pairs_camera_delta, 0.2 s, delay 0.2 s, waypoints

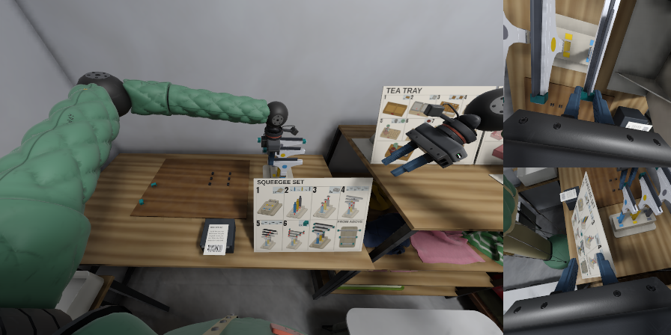R 394 -4 470, -61 57 55, 2 -68 73, 36. L 83 -32 728, 0 73 68, -2 68 -73, 22. Base. Camera 695, 0 -73 -68

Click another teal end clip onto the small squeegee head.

R: position x=+0 y=+0 z=+0 rotation rx=-0.2 ry=-0.2 rz=-0.8 | L: position x=-5 y=+6 z=+5 rotation rx=+0.0 ry=+3.0 rz=-3.3 grip=-22 | base forward=+0 left=+0 turn_left=+0.0
